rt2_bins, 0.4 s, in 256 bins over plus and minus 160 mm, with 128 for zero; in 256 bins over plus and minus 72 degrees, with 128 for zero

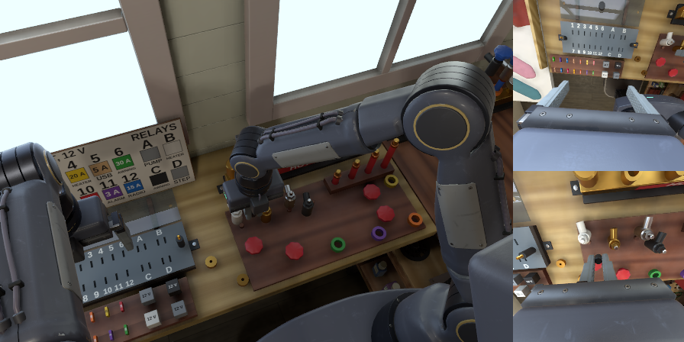R 407 55 86, 0 0 -100, -1 -100 0, 14. L 337 350 278, 0 0 -100, 0 -100 0, 110. Base. Camera 38 193 884, 49 -19 -85, -35 -94 1

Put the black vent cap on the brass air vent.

0 193 129 154 128 128 128 240 128 128 128 128 128 128 0 128 128 128
